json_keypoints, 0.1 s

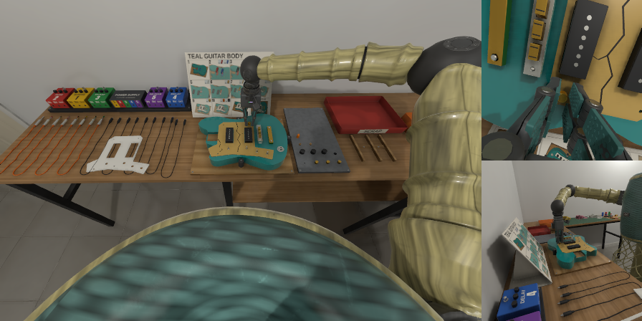R 734 41 91, 0 0 -100, -8 100 0, 15. Base. Head 7 55. Camera 122 8 635, 57 7 -82, 12 -99 0
{"arm": {"points": [734.1, 40.8, 211.0, 735.6, 23.7, 91.0, 732.9, 58.4, 91.0]}, "base": [0.0, 0.0, 0.000], "head": [0.119, 0.960]}

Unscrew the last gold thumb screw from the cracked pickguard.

{"arm": {"points": [734.2, 40.8, 213.2, 728.1, 25.0, 93.2, 740.4, 57.0, 93.3]}, "base": [0.2, 0.0, 0.000], "head": [0.119, 0.959]}
